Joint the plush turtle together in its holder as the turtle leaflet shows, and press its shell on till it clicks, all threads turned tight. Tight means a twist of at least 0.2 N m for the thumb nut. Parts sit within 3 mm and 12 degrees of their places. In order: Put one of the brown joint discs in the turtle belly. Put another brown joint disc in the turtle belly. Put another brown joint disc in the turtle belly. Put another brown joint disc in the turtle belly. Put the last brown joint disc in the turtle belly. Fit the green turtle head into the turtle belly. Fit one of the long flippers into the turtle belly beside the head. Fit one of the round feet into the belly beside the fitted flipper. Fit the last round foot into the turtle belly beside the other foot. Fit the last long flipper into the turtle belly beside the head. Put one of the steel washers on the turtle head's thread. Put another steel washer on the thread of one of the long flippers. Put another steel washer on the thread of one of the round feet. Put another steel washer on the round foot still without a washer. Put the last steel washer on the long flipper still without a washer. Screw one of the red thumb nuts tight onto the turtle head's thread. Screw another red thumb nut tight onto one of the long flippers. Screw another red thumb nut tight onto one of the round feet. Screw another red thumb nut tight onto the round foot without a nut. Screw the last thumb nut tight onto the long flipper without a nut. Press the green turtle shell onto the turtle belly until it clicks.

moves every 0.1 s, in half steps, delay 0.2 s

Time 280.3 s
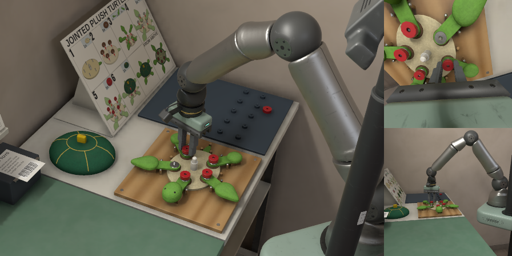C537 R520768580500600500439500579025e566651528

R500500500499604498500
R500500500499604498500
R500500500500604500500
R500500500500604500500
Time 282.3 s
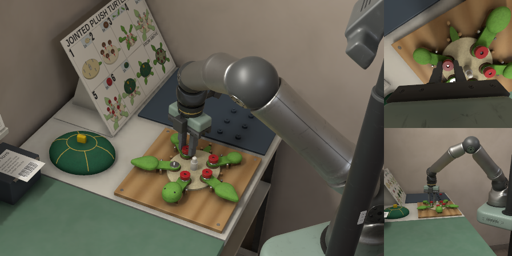C537 R520768579499600500552500415025e544665505

R502500499500560500492
R500500500
hold
hold
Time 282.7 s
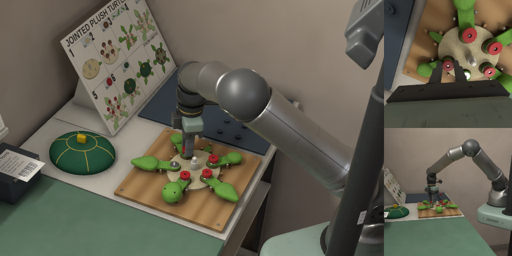C537 R520768580500600500519500402026e542668502

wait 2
R500500500500538500500e487518488
R500500500500574500500
R500500500500584500500
R500500500500578500500
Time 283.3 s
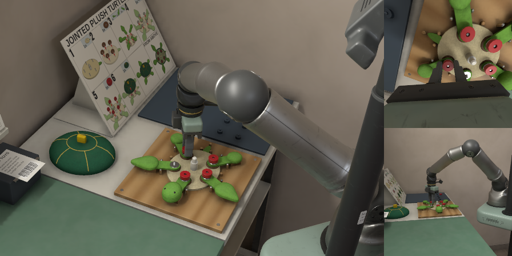C537 R520768579500600500500500400026e539671500

R500500500500550500500
R500500500500520500500
hold
hold
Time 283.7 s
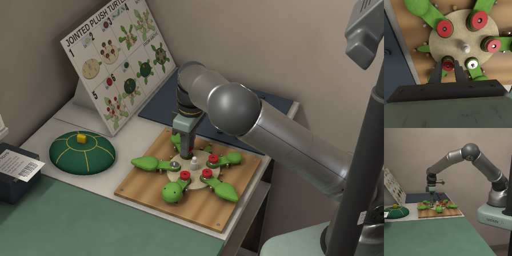C537 R520768579500600500456500410026e537674498

R500500500500502500510
R500500500500502500508
hold
hold
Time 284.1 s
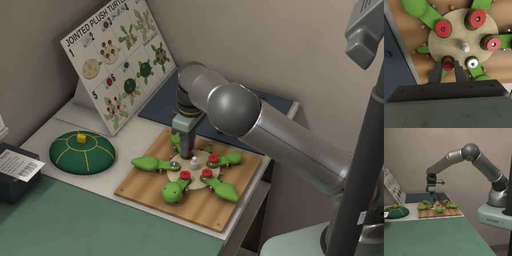C537 R520768579500600500456500410036e537674498

R500496500500500500506
R501476502
R506456506500494500500e511484496
R526460525500468500500
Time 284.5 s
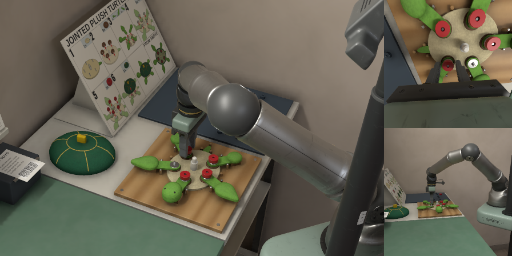C537 R520767579500600500455500411040e538673498

R548476547499442498500
R562490561500430500500
R562498563500428500500
R565502564500430500500e524482568
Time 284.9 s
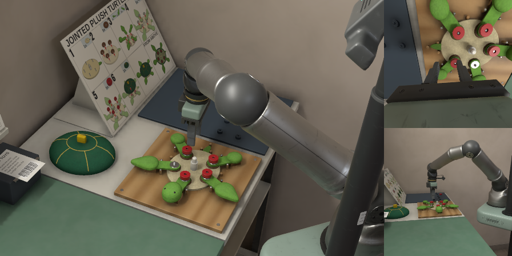C537 R529760589500600500491500400040e543667506

R565504564500430500500
R565504564500430500500
R565504564500428500500
R565504564500428500500
